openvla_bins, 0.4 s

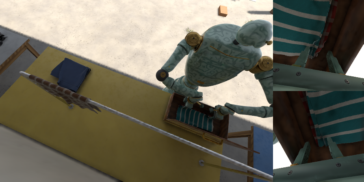R 422 122 1080, -6 40 91, -36 85 -40, 47. L 644 208 1062, -6 40 92, 36 -85 39, 47. Base. Camera 1073, 6 -40 -92

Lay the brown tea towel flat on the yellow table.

127 119 87 120 125 129 124 126 120 88 119 124 129 123 128 128 128
